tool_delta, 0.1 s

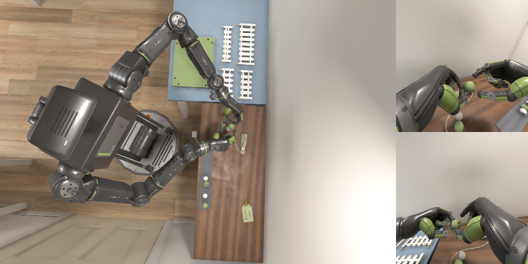R 149 1087 128, 51 52 69, 86 -38 -35, 21, tips 15 22 124, 15 72 125, 7 44 74, -10 41 64, -22 40 57. L 172 1121 158, -2 62 -79, -95 24 22, 0, tips 18 -38 106, 19 -50 108, 7 -44 63, -10 -42 56, -22 -42 51. Base. Camera 1263, 0 99 11, 100 0 0

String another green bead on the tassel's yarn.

R500501478500500500501t500500500i500500500m500500500r500500501l501500501 L500500500t502491495i502508496m500500500r500500500l501501501 B500500500
